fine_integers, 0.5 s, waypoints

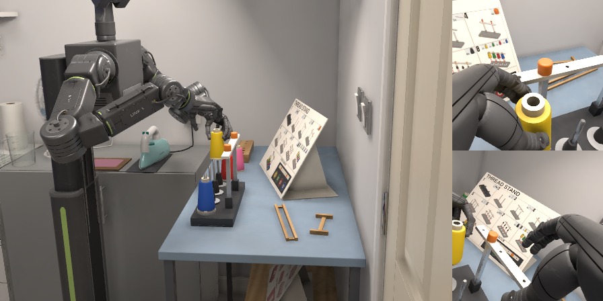R 410 -190 1141, 6 47 -88, 79 52 32, 57, tips 13 5 105, 20 74 105, 6 74 106, -8 34 56, -18 33 50. L 411 -5 1053, 0 -64 -77, -100 0 0, 36, tips 13 -15 104, 20 -62 105, 5 -64 105, -8 -36 47, -18 -35 43. Base. Camera 680 -1673 1449, -14 96 -25, 99 13 -3
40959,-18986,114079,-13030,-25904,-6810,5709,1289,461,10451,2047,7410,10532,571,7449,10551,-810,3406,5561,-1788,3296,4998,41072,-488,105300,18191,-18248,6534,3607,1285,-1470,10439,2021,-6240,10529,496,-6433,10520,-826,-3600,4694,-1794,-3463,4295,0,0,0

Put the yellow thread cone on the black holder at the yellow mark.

40971,-18994,114072,-13031,-25907,-6806,5711,1296,414,10453,2045,7374,10531,567,7414,10552,-812,3409,5469,-1771,3297,4949,41163,-710,97432,18209,-18247,6530,2135,1373,-2648,10243,1895,-5620,10435,557,-5783,10330,-834,-3617,4660,-1741,-3387,4361,8,35,0
